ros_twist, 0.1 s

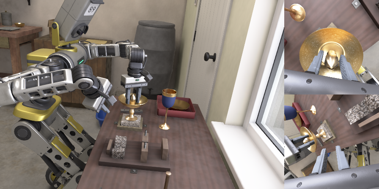R 305 -331 167, 29 62 -73, -30 -66 -69, 22. L 388 -151 124, 0 0 -100, -85 -53 0, 40. Base. Camera 430 -1142 550, 0 93 -37, 100 4 9

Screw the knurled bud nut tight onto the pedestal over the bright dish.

right_twist: {linear: {x: 0.000, y: 0.000, z: 0.000}, angular: {x: 0.00, y: 0.00, z: 0.00}}
right_gripper: {position: 0.022}
left_twist: {linear: {x: -0.003, y: -0.001, z: -0.006}, angular: {x: 0.00, y: 0.01, z: 1.97}}
left_gripper: {position: 0.040}
cmd_vel: {linear: {x: 0.000, y: 0.000}, angular: {z: 0.00}}
